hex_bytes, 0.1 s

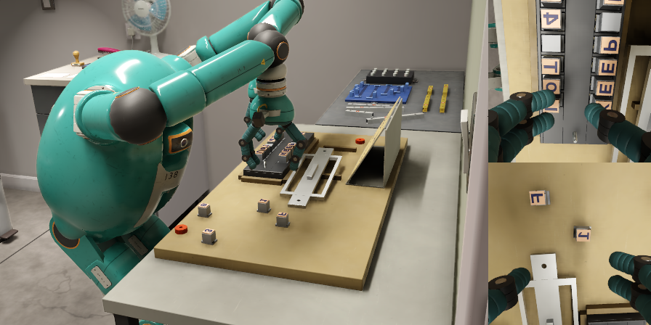R 38 409 1062, -1 100 1, -94 -1 35, 68, tips 0 -43 143, 12 42 144, -12 42 144. L 38 422 1298, 1 100 1, 93 -1 -37, 26, tips 0 22 146, 12 -21 146, -12 -21 147. Base. Camera 539, -2 36 93, 100 6 0

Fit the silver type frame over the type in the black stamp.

80080080080080080075D8008008008008008008008008008208367FF8077EB803CC1800800800800800800800800800800800800
